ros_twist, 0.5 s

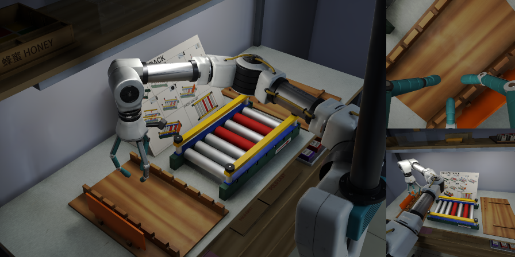R 587 61 960, 0 0 -100, -25 97 0, 38, tips 0 -25 199, 22 13 200, -22 13 200. Base. Camera -117 654 1815, 51 -61 -61, -77 -64 -1

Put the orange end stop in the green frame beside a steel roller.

twist: {linear: {x: -0.029, y: 0.176, z: -0.014}, angular: {x: 0.00, y: -0.01, z: -0.37}}
gripper: {position: 0.038}
thumb: {thumb_x: 0.000, thumb_y: 0.000, thumb_z: 0.000}
index: {index_x: 0.000, index_y: 0.000, index_z: 0.000}
middle: {middle_x: 0.000, middle_y: 0.000, middle_z: 0.000}
cmd_vel: {linear: {x: 0.000, y: 0.000}, angular: {z: 0.000}}
